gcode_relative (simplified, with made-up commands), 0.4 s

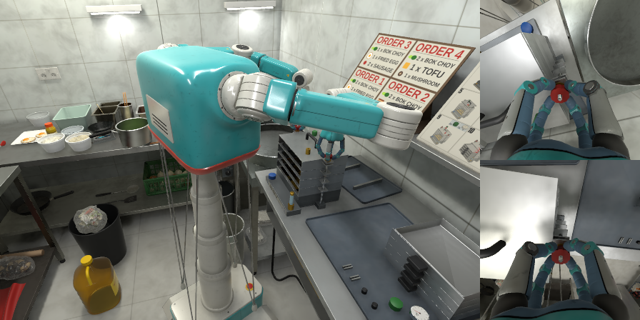R 387 -257 243, 1 0 -100, -86 -52 -1, 20, tips 0 -15 123, 16 0 123, 0 19 122, -18 0 123. L 480 -5 244, -1 0 -100, -4 100 0, 24, tips 0 19 124, 19 0 123, 0 -19 124, -19 0 123. Base. Camera -358 -780 746, 48 71 -52, 82 -57 -2

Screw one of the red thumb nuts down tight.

T1 G91 G1 X0.1 Y0.5 Z-0.3 A0.3 B0.0 C-41.9 S5.3
T1 M100 (ring) -0.9 0.0 0.5
T2 G91 G1 X0.1 Y0.1 Z-0.5 A-0.3 B-0.4 C-41.7 S4.9
T2 M100 (thumb) 0.0 -23.3 -16.2
T2 M100 (index) -33.5 0.0 -26.0
T2 M100 (middle) 0.0 34.0 -26.6
T2 M100 (ring) 33.9 0.0 -26.8
